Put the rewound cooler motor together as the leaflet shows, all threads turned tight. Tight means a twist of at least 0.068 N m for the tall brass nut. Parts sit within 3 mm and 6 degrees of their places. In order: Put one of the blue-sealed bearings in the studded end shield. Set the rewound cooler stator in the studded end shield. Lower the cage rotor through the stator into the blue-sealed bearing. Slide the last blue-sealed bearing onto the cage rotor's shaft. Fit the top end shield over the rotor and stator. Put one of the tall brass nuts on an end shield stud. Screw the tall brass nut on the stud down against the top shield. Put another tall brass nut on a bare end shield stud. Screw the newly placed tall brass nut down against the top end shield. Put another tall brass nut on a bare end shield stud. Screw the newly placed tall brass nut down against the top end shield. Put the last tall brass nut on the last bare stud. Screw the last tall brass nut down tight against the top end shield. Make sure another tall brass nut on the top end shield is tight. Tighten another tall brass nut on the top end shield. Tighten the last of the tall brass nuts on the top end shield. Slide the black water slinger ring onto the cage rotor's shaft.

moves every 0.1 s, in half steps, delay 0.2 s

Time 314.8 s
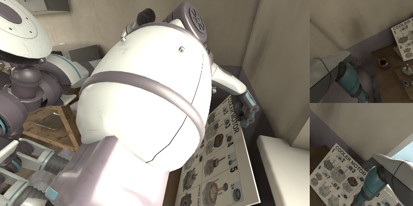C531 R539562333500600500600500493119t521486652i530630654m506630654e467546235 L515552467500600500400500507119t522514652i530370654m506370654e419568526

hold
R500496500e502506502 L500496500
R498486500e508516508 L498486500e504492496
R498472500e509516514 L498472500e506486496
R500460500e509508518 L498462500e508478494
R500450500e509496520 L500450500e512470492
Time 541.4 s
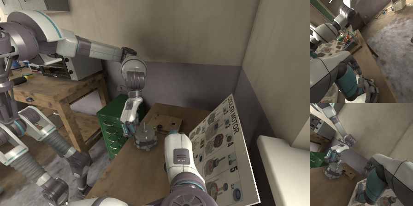C531 R510592325507582556510443582019t524531633i525586635m508554593e399575262 L470614378517598497519499598003t525459633i527425635m509445581e446555514

L500498500500414498500m500500505
L498498500500412498500m500499504e494562462
L498498500500402498500t499496500i500504500
L498498500501390496500t499495500i500505500
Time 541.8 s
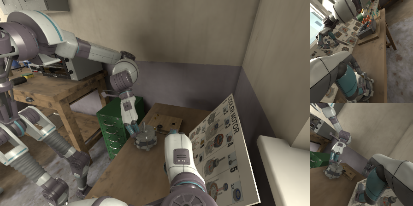C531 R510592325507582556510443582019t524531633i525586635m508554593e399575262 L470614378516599507464499593003t525458633i527425635m509446590e442563513

L496500499502406498500i501505500e512580405
L498498498502446498500t500497500i500505500
L500500500504482497500t500502500i500501500
L500500502504498497500t501498498i500502498m500501499
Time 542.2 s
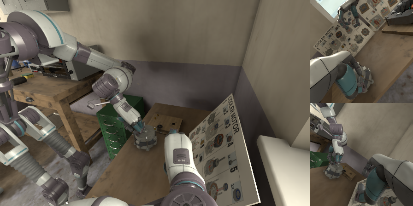C531 R510592325507582556510443582019t524531633i525586635m508554593e399575262 L469614379508599515413499550000t524454633i527429635m509445593e443579499

L500500502502510498500t501495497i501505497m500501496
L500500502500524500500t501498499i501503498
L500500500500550500500t501496499i501504499m500500496
L500502500500582500500i501505498m500500496e491430578
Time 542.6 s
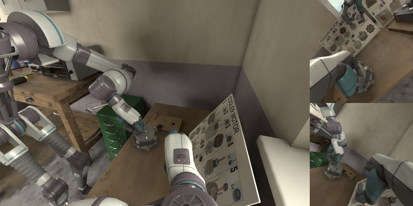C531 R510592325507582556510443582019t524531633i525586635m508554593e399576262 L469614379508598516411500545000t524455633i527430635m509446591e444580496

L500502500500600500500t501495498m500500496
L502502502498598502500t501494497i501506497m500500496
L504502501498590502500m500500496
L504502499498584502500t501493497
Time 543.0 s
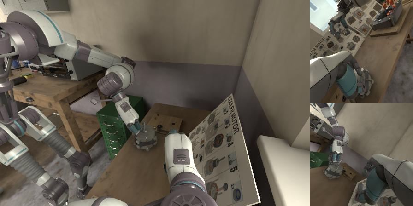C531 R510592325507582556510443582019t524531633i525586635m508554593e399575262 L469614378516598512443499582000t524455633i527430635m509446586e443569509

L504502499498580502500i501507497m500499497
L504502499498578502500
L504502499498578502500
L506502497498578502500t501492496m500499498
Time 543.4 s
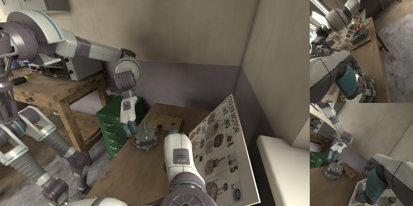C531 R510592325507582556510443582019t524531633i525586635m508554593e399575262 L470614378519598503493499600000t524455633i528430635m509446582e444557515

L506502497500580502500
L504502497500578502500t500494497i501505497
L504502497500554502500t500498499i501502499m500500501
L504502497502526502500t499500500i500500499m500501501
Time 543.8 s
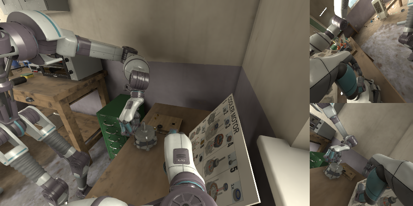C531 R510592325507582556510443582019t524531633i525586635m508554593e399575262 L470613377517598490552499585000t525455633i527430635m509444579e449553511

Lt500501500i500499500
Lt500502500
Li500498500
L500502500t500504500i499497500
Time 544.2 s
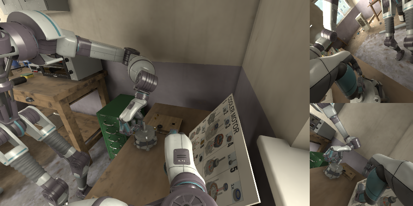C531 R510592325507582556510443582019t524531633i525586635m508554593e399575262 L470613376513598487572499569000t525455633i527429635m509445580e453554505

Lt500503500i499496500
Lm500500503
L498490502m500500507
L499472506m500500507e503480508
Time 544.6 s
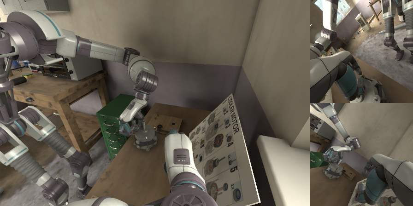C531 R510592325507582556510443582019t524531633i525586635m508554593e399575262 L470614376513598487572499569003t525459633i527426635m509445580e453554505

L500462512500494500500t500503500i500497500m499500507
L499472520500484502500m499501506
L494488531501474504500
L494498543503466504500m500500502
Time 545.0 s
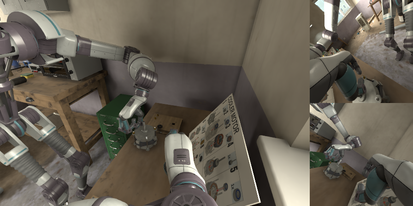C531 R510592325507582556510443582019t524531633i525586635m508554593e399575262 L470610377513598487572499570004t525460633i527424635m509445587e453551507

L493502552503462504500m500500501
L496504557503460504500
L500502559503460504500m500500501
L506502558503460504500
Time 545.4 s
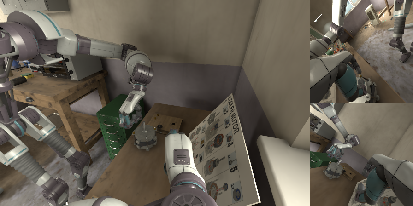C531 R510592325507582556510443582019t524531633i525586635m508554593e399575262 L469608386513599492554499584008t525462633i527422635m508446592e446548517

L514502553503460504500
L519504548501460506500e463472540
L522504539501460506500e469474535
L525502533501460504500
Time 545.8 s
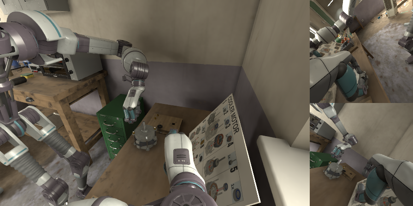C531 R510592325507582556510443582019t524531633i525586635m508554593e399575262 L470608398512599498527499596008t525462633i527422635m508446593e437543529

L529502530501460504500
L535502531499460504500
L539500533499460504500
L539502535501460504500
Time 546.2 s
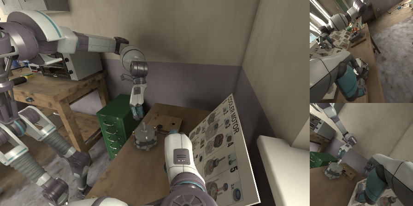C531 R510592325507582556510443582019t524531633i525586635m508554593e399575262 L475609405508600501499499600008t525462633i527422635m508446593e431539534

L542502536501462504500
L541502534499462504500
L539502531499460504500
L530502524501460504500
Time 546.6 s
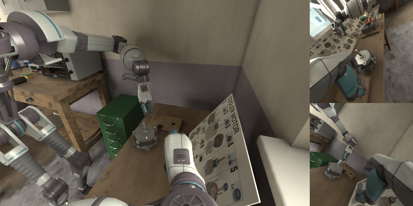C531 R510592325507582556510443582019t524531633i525586635m508554593e399575262 L483609412503600502471499596008t525462633i527422635m508446593e427537538

L523506521500462502500
L523510519500466502500
L525522521500474502500
L528544522e502504498
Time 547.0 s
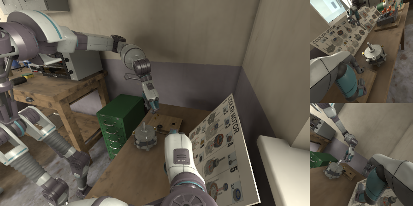C531 R510592325507582556510443582019t524531633i525586635m508554593e399575262 L489610418499600502446498584008t525462633i527422635m508446593e425536539

L521558521
L512554512
L503536504
L500516500
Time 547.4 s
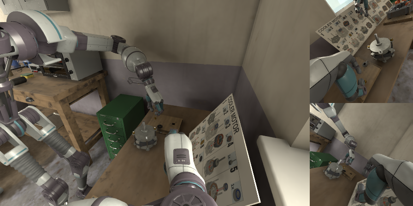C531 R510592325507582556510443582019t524531633i525586635m508554593e399575262 L494616422498600502436497577008t525462633i527422635m508446593e425537539

hold
hold
hold
L500504500
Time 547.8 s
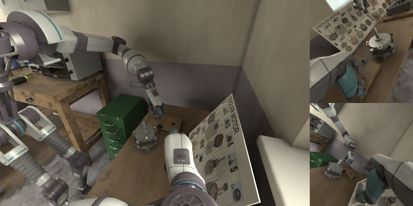C531 R510592325507582556510443582019t524531633i525586635m508554593e399575262 L495622423498600502437497577008t525462633i527422635m508446593e425539539

L500508500
L500512498
L502512500
L502512500
L502512500
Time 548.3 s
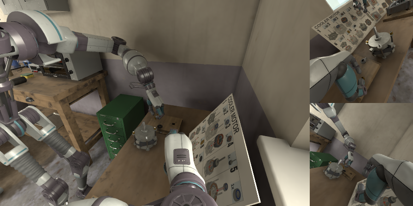C531 R510592325507582556510443582019t524531633i525586635m508554593e399575262 L495624423498600502437497577008t525462633i527422635m508446593e425540538

L500512500
L500510500
L500506500
hold
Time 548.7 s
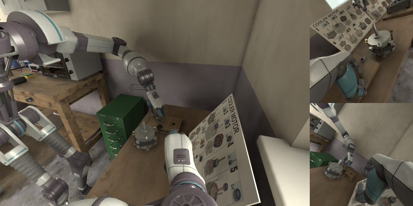C531 R510592325507582556510443582019t524531633i525586635m508554593e399575262 L495626422498600502437497577008t525462633i527422635m508446593e425541538

hold
hold
Lt500496500i500504500
Lt499495500
Li500505500
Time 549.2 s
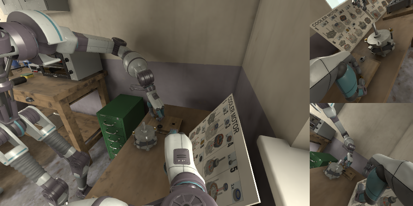C531 R510592325507582556510443582019t524531633i525586635m508554593e399575262 L495627423498600502437497577008t525462633i527422635m508446593e425541538

Lt500497500i501505500
Lt500498500i500505500
Lt500497500i500505500
Lt500497500i500505500
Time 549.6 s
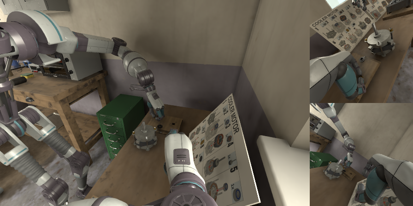C531 R510592325507582556510443582019t524531633i525586635m508554593e399575262 L495627422498600502437497577000t524457633i527427635m508446593e425541538

Lt500501500i500501500
Lt501499499i501502499m500500499
Lt501497498i501502498m500500497
Lt501496498i501503498m500501496
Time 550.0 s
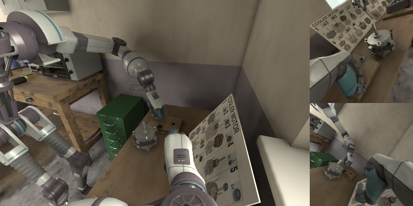C531 R510592325507582556510443582019t524531633i525586635m508554593e399575262 L495627422498600502437497577000t524456633i527431636m508446593e425541538

Lm500500496
Lt500496499i500504498m500500496
Li500505498m501500496
Lt501495498m501500496
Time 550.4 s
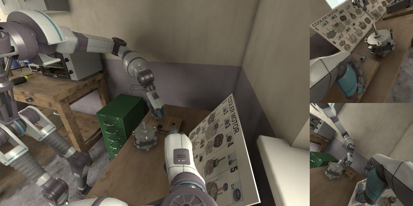C531 R510592325507582556510443582019t524531633i525586635m508554593e399575262 L495627422498600502437497577000t524456633i528431635m508446589e425541538

hold
Lt501493498i501506497m500500496
hold
hold
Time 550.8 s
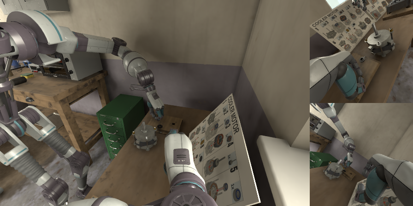C531 R510592325507582556510443582019t524531633i525586635m508554593e399575262 L495627422498600502437497577000t524456633i527431636m509446584e425541538

Lt501494497i501507496m500499498
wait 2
L500498500m500499499
L500492500
L500486500
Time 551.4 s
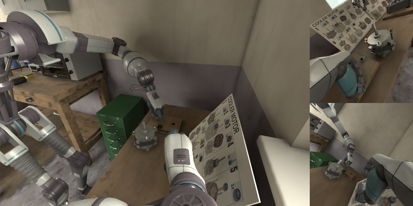C531 R510592325507582556510443582019t524531633i525586635m508554593e399575262 L495627422498600502437497577000t524455633i527431636m509445580e425541538

L500480498
L497470494
L495462491502496500500
L492472489502486500500
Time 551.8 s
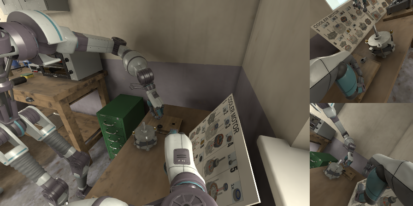C531 R510592325507582556510443582019t524531633i525586635m508554593e399575262 L495624422498600502437497577000t524456633i527431636m509444579e425540538

L495486491500474502500
L492494489500466502500
L492492487500462500500
L489490481500462498500
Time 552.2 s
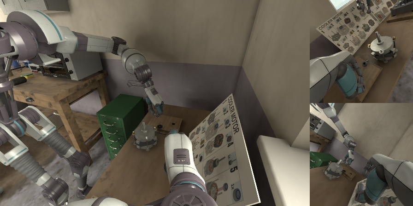C531 R510592325507582556510443582019t524531633i525586635m508554593e399575262 L494619421498600503432497573000t524456633i527431636m509444579e425540538

L489488479500462498500e516518484
L487490480502462500500e521520479
L489490479502462500500
L489488479500462500500
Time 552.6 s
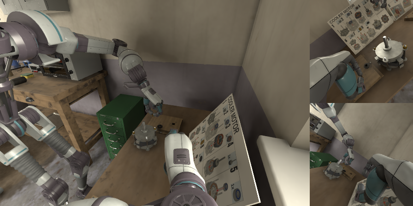C531 R510592325507582556510443582019t524531633i525586635m508554593e399575262 L492617417497600501413497550000t524456633i527431636m509444579e427543536

L487490482500462500500
L487490482502460500500
L487490480502462500500
L487488478502462500500
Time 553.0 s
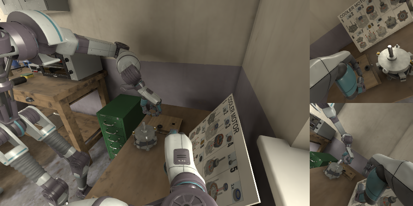C531 R510592325507582556510443582019t524531633i525586635m508554593e399575262 L490615414497600500404497527000t524456633i527431636m509444579e431549531

L489490479502462500500e535532452
L489490479502462500500
L489488479502462500500
L487490480502462502500
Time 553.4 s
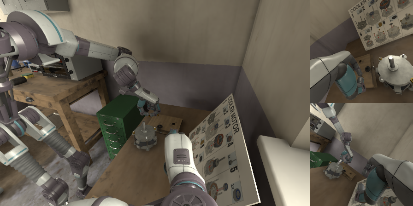C531 R510592325507582556510443582019t524531633i525586635m508554593e399575262 L487612409497600499400497496000t524456633i527431636m509444579e437556523

L485492480502462502500
L487490480502462502500
L487490480502464500500e532528441
L489492481502468502500e539500450
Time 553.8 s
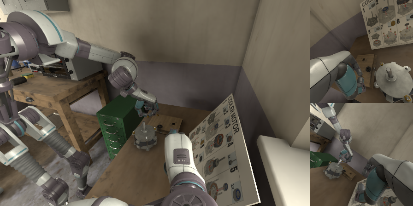C531 R510592325507582556510443582019t524531633i525586635m508554593e399575262 L484610406497600498405497470000t524456633i527431636m509444579e443563512

L489494481502472502500e551460460
L494492485502474502500e562424467
L492494485500474502500e567402464
L490492485500470502500e565402460
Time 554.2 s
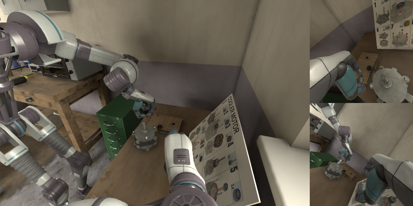C531 R510592325507582556510443582019t524531633i525586635m508554593e399575262 L482608402497600498415497448000t524456633i527431636m509444579e450564503

L490490485500468502500e560406453
L489488483500464502500e553414446
L490492485500462502500e544428445
L495492491502462502500e534444455
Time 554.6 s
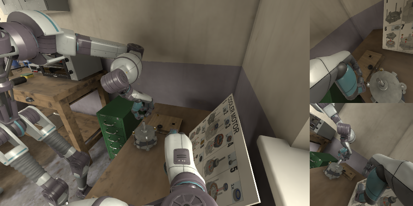C531 R510592325507582556510443582019t524531633i525586635m508554593e399575262 L480607399498600497427497432000t524456633i527431636m509444579e463545495

L495498493503468504500e524464460
L494500487500478502500e517478465
L492510485500488502500e514482472
L492522489e513480476
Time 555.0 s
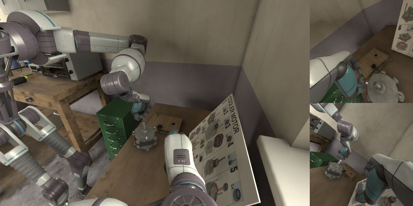C531 R510592325507582556510443582019t524531633i525586635m508554593e399575262 L479605396499600497447497415000t524456633i527431636m509444579e470533485

L495522497e508480485
L500512498e504490497
Le502494500
L498502500
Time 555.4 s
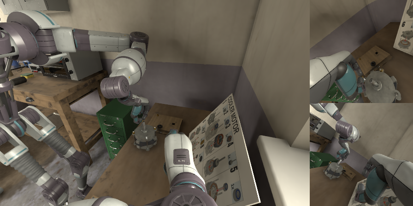C531 R510592325507582556510443582019t524531633i525586635m508554593e399576262 L477609394499600498452497412000t524456633i527431636m509444579e473529481

hold
L500500500
L500502502e502488500
L499506504e504478497
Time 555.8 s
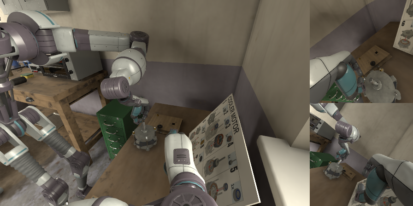C531 R510592325507582556510443582019t524531633i525586635m508554593e399576262 L477609394498600498452497413000t524456633i527431636m509444579e473529480

L498506502e504478497
L498508502e503484495
hold
L500504500
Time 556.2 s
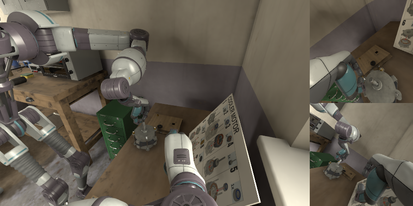C531 R510592325507582556510443582019t524531633i525586635m508554593e399575262 L477610395499600497452497413000t524456633i527431636m509444579e473526480

L500504500
hold
hold
hold
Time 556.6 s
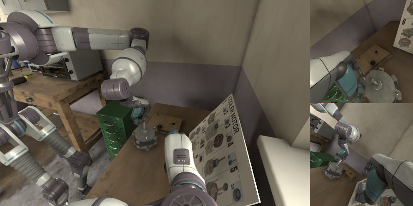C531 R510592325507582556510443582019t524531633i525586635m508554593e399576262 L477611395498600497452497413000t524456633i527431636m509444579e474525479

L500498500t500497499i501504498
L500494500t500498499i501503498m500500501
Lm500500502
Lm500501503
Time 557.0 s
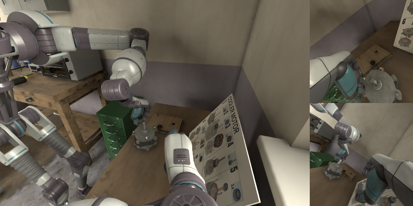C531 R510592325507582556510443582019t524531633i525586635m508554593e399576262 L477611395498600497452497413000t524455633i527432635m509444579e474525479

Lt500497499
hold
L500498502
L503484506e501472504
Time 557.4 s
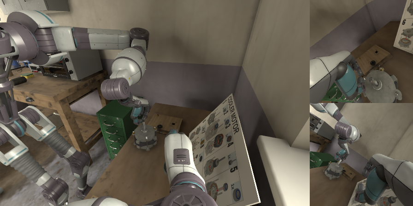C531 R510592325507582556510443582019t524531633i525586635m508554593e399576262 L477610395498600497452497413000t524456633i528432635m509445582e474525479

L508472511498502500500e499450510
L508474511496512499500e495450523
L504494514492524499500i500502499e487472536
L509504517490534497500e478486558
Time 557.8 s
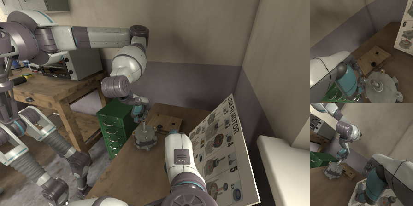C531 R510592325507582556510443582019t524531633i525586635m508554593e399575262 L478608396499600497451497413000t524456634i528432635m509445582e474520480

L513508522488538498500i500503499e470492569
L514510526487538496500t501496498m500499499e462506582
L514512526487538496500t501495498i501504498m500499498e456512585
L514512528487538496500i501505497m500499498e450508588
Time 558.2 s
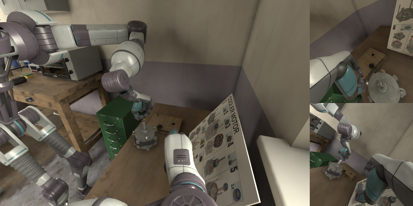C531 R510592325507582556510443582019t524531633i525586635m508554593e399575262 L479607398499600492436493423000t524456634i528432635m509445582e470516490

L514512528487538496500t501494497m500500498e448500584
L514512528487538496500i501506497e443502583
L514512526485538496500t501493497e439502582
L516512528485538496500e435502580
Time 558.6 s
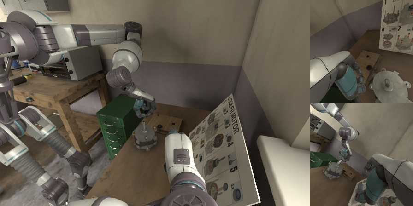C531 R510592325507582556510443582019t524531633i525586635m508554593e399575262 L482609403498599484418489444000t524455633i527432635m509444580e461517507

L516514528485538496500e434500576
L518512528487538496500
L516512528487538496500
L518510528485538496500
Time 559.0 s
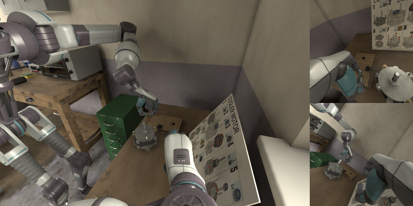C531 R510592325507582556510443582019t524531633i525586635m508554593e399576262 L485612408495597477406487469000t524455634i527432636m509444579e449517522

L516512528486538498500
L518514528486538498500
L518514528485538496500
L518514528485538496500e464492528
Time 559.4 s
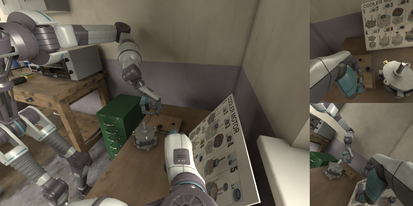C531 R510592325507582556510443582019t524531633i525586635m508554593e399576262 L489614414489595471401488500000t524455634i527432636m509444579e437517533

L516512526488538498500e473494520
L515510520488538498500e480500515
L513510516488536498500e485506510
L514512516490528497500e493506505
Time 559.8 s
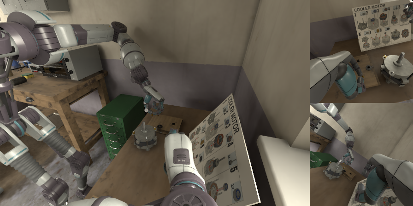C531 R510592325507582556510443582019t524531633i525586635m508554593e399575262 L491617419483593467403491524000t524455634i527432636m509444579e430516539

L514516516492518497500e498508500
L508530515496510499500
L505532509
L500522502t501494497
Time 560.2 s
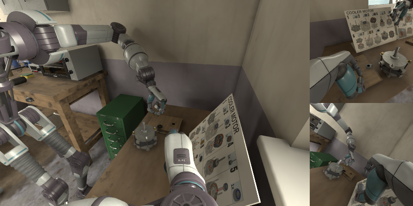C531 R510592325507582556510443582019t524531633i525586635m508554593e399575262 L494619422477590464412496547000t524455634i527432636m509444579e428518540

L500508500t501496498i501504498
L500500500i501503498m500500501
Lm500500502
hold
